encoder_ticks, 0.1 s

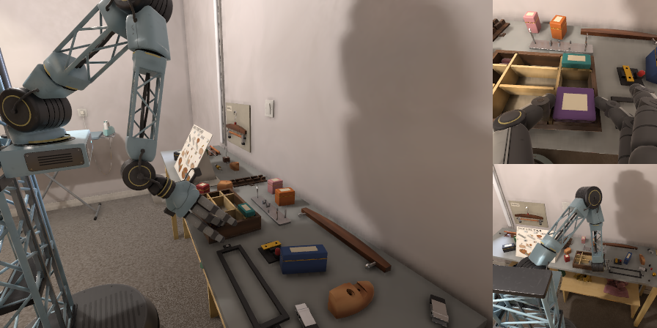R joints 36 51 -20 135 -50 -63 98, 506 -360 72, 75 -6 -66, -7 -100 1, 68, tips 0 -46 176, 30 103 172, 0 45 178, -30 103 172. Torso joints 596. Camera 251 -1014 463, 48 83 -30, 86 -51 -2
2462,2627,1820,3584,1475,1330,3168,68,0,-46,176,30,103,172,0,45,178,-30,103,172,596

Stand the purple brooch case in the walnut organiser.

2462,2628,1821,3583,1474,1332,3170,53,0,-42,176,30,103,172,0,37,177,-30,102,172,596
